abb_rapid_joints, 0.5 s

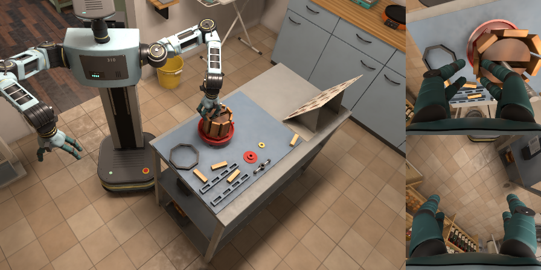R joints 115 23 -102 66 -68 97 132, 554 -133 341, 0 0 -100, 0 100 0, 112, tips 19 -66 131, 19 66 131, -19 66 131, -19 -66 131. L joints 62 121 -67 126 -78 80 120, 276 473 211, 1 -2 -100, -40 92 -2, 26, tips 19 21 131, 19 -21 131, -19 -21 131, -19 21 131. Torso joints 723. Base. Camera 1187 241 1285, -58 14 -80, 12 99 9
T_ROB_R: MoveAbsJ [114.7,22.9,-102.4,66.4,-68.4,96.9,132.4], vmax, fine, tool0;
T_ROB_R: g_MoveTo 111.7;
T_ROB_R: Set_thumb [18.6,-65.8,131.2];
T_ROB_R: Set_index [18.6,65.7,131.2];
T_ROB_R: Set_middle [-18.6,65.7,131.2];
T_ROB_R: Set_ring [-18.6,-65.7,131.2];
T_ROB_L: MoveAbsJ [62.2,120.9,-67.2,125.7,-78.3,80.2,120.2], vmax, fine, tool0;
T_ROB_L: g_MoveTo 26.3;
T_ROB_L: Set_thumb [18.6,21.2,131.4];
T_ROB_L: Set_index [18.6,-21.3,131.4];
T_ROB_L: Set_middle [-18.6,-21.2,130.8];
T_ROB_L: Set_ring [-18.6,20.7,130.6];
Set_torso [723.3];
Set_base [0.0,0.0,0.0];

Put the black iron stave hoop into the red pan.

T_ROB_R: MoveAbsJ [114.6,22.8,-102.4,66.2,-68.4,96.9,132.3], vmax, fine, tool0;
T_ROB_L: MoveAbsJ [59.3,105.6,-59.5,124.9,-82.3,85.4,125.8], vmax, fine, tool0;
T_ROB_L: g_MoveTo 79.5;
T_ROB_L: Set_thumb [18.5,48.3,130.4];
T_ROB_L: Set_index [18.6,-47.9,131.0];
T_ROB_L: Set_middle [-18.6,-48.0,130.9];
T_ROB_L: Set_ring [-18.6,47.6,130.8];
Set_base [0.1,0.3,0.0];
